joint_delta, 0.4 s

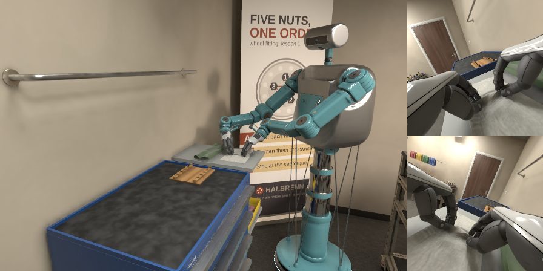R joints 42 12 -24 49 83 -67 -55, 530 -80 975, -17 47 -87, 57 77 30, 5, tips 18 40 123, 21 59 125, 4 61 125. L joints 47 -7 -87 72 -9 -102 136, 473 -37 974, 48 -8 -88, -58 -78 -24, 0, tips 16 -42 120, 20 -57 123, 4 -58 123. Torso joints 469. Base. Camera 1006 1283 1439, -22 -94 -24, -97 23 -1

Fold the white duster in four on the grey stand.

R500490510483510509474495t499511496i499489496m500494498 L501490478471478495501499t501484493i499512496m500507499 B500500500
